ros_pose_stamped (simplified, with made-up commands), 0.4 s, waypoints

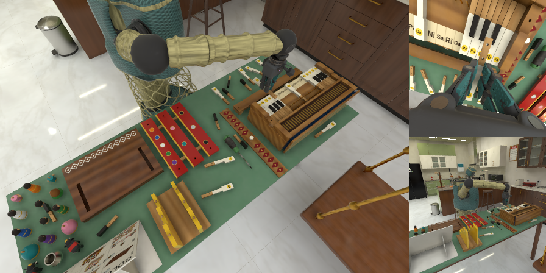R 763 -74 190, -2 0 -100, -34 -94 0, 13. Base. Camera 873 -785 890, -27 41 -87, 85 53 -1
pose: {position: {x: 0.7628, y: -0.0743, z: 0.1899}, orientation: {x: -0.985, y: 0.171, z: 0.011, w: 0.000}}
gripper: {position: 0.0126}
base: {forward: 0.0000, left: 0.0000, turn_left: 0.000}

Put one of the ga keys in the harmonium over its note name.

pose: {position: {x: 0.8520, y: -0.0504, z: 0.1883}, orientation: {x: -0.988, y: 0.155, z: 0.004, w: 0.000}}
gripper: {position: 0.0068}
base: {forward: 0.0000, left: 0.0000, turn_left: -0.001}
